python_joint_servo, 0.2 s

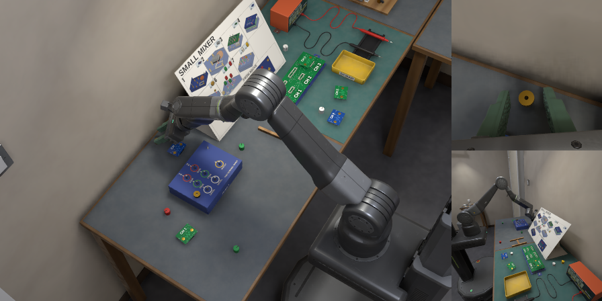R joints 0 59 65 53 22 111, 789 33 46, 64 30 -71, 43 -90 0, 38. Torso joints 450. Base. Camera -75 752 1652, 34 -41 -85, -83 -56 -6
arm.servo_j([-0.008, 1.036, 1.132, 0.926, 0.383, 1.930])
arm.gripper.move(0.038)
torso.move(0.450)
base.move(0.000, 0.000, 0.000)

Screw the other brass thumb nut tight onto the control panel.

arm.servo_j([-0.006, 1.059, 1.119, 0.954, 0.384, 1.901])
